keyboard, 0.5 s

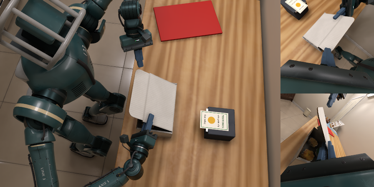R 37 964 329, 29 12 95, 53 -84 -6, 6. L 0 875 519, 15 85 -50, -95 -1 -31, 0. Base. Camera 1098, 0 91 41, 100 0 0

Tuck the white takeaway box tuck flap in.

R> r1 s1 x1 L> a14 f9 s130 i2 q12
